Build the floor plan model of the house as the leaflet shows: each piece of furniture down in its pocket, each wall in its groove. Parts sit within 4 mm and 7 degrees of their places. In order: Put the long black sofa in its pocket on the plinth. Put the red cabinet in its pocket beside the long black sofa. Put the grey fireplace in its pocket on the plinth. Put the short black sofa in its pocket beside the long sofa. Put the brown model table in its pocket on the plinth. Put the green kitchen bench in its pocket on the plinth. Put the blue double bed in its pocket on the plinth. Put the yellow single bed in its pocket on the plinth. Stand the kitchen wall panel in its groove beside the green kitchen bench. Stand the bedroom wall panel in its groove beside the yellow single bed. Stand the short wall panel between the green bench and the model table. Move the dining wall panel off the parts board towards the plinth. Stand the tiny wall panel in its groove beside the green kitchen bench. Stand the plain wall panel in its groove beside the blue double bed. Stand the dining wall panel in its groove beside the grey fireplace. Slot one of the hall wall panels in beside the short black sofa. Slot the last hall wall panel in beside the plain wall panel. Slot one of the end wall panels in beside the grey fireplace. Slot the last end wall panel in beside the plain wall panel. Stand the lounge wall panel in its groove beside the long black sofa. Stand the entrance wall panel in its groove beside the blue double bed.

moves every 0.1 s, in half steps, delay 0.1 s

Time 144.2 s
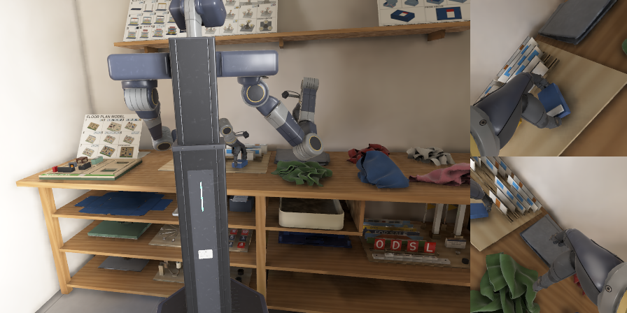C514 R575557610500600500492500600096t515488623i521606624m504606625r487607622l472604602e570563534 L503603629500600500452500412072t515496625i524409625m506409625r490460558l479460553e414560584

L495416498500496500500
L472416503500484500500
L446432508500474500500t500478499i500512501r499499499l500499499e479486511
L417460514499472498500e456500498
L398482518501474497500e441514483
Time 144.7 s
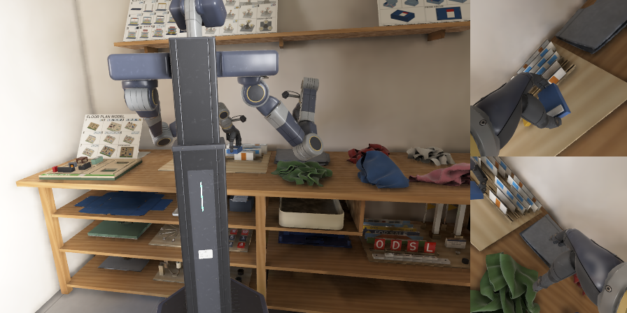C514 R575557610500600500492500600096t515488623i521606624m504606625r487607622l472604602e569563534 L492583631501600500467501406072t515496625i524409626m507409625r490458556l478459551e409556587

L391494517502472499500e441522475
L391498517500468500500e446522470
L393500516499466498500e451520467
L393500516502466499500e454520464
L391500512502466499500e457518462
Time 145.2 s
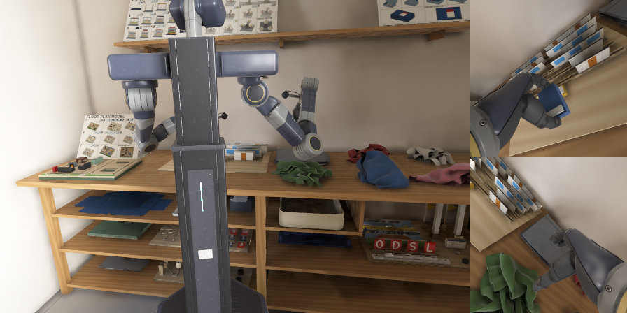C514 R575557610500600500492500600096t515488623i521606624m504606625r487607622l472604602e570563534 L465582636503600502493502400072t515496625i524409626m507409625r490458556l478458551e396561580

L390498511502466499500e460516462
L391498508502466499500e464516462
L392500505500466500500e468516460
L392500501500466500500e471514459
L391498499502466499500e474514459
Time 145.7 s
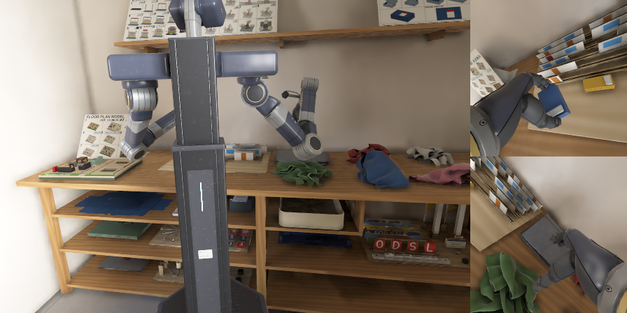C514 R575557610500600500492500600096t515488623i521606624m504606625r487607622l472604602e570563534 L435582639504600504526503404072t515496625i524409626m507409625r490458556l478458551e385566568

L392498496502464499500e478512459
L392498492503464501500e481510460
L392498489503466501500t502478499m499512499r500499500e483510459
L393500486502466499500e485510463
L394498484502466499500e487508466
